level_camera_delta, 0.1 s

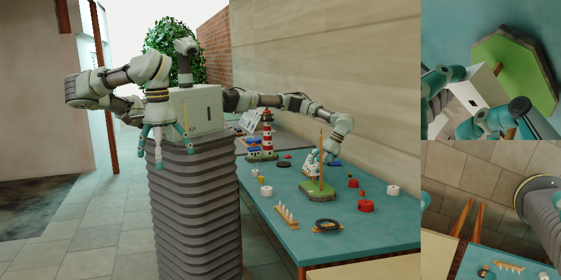R -144 252 904, 0 100 0, 0 0 100, 142, tips 0 -82 147, 71 41 147, -71 41 147. L 468 541 1536, -51 86 -3, 86 51 4, 58, tips 0 -26 103, 39 -18 148, -38 -18 148. Base. Camera 643, -2 23 97, 100 7 0

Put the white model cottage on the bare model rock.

R500500500500500500500 L500539500500500500485t500500500i485503498m515503498 B500500500
